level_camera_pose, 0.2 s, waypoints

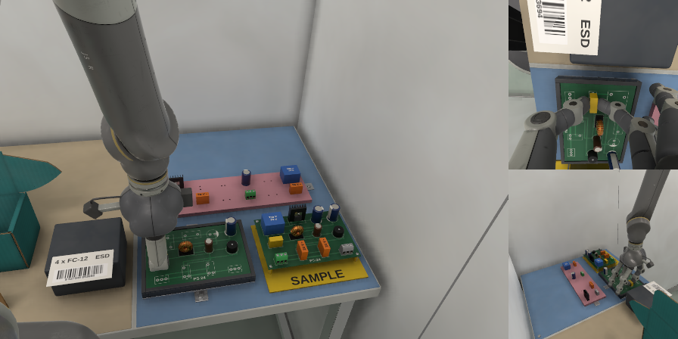R -142 582 469, -1 100 5, -22 -5 97, 7, tips 0 -16 175, 30 95 176, 0 14 177, -30 95 177. Base. Camera 633, 4 63 78, 100 -6 0
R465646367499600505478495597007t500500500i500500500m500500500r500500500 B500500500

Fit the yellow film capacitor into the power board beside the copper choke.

R465647367499600505478495597000t500509496m500486494
